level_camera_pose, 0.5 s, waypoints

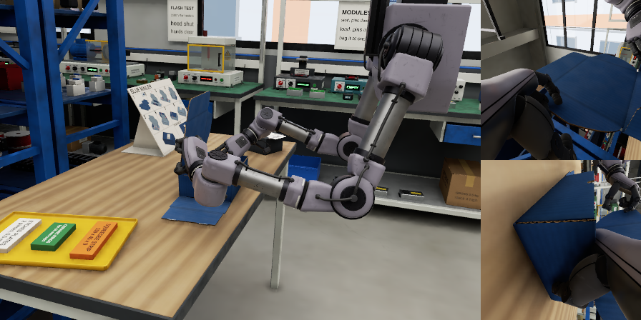R -56 469 1381, -70 70 14, -25 -6 -97, 3, tips 13 39 123, 21 56 124, 5 57 125, -12 59 121, -32 64 109. L -157 342 1097, -69 27 67, -23 79 -57, 28, tips 16 -17 108, 24 -76 110, 5 -43 75, -11 -40 66, -27 -37 59. Base. Camera 498, 1 30 95, 100 -4 0
R486617595430570514475494403003t500500500i500500500m500500500r500500500l500500500 L461586524431527567477579443028t500500500i500500500m500500500r500500500l500500500 B500500500

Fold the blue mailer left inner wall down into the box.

R486621595428568514476495403000t508539477i498480490m500487494r501495498 L443585526437533570469573439029
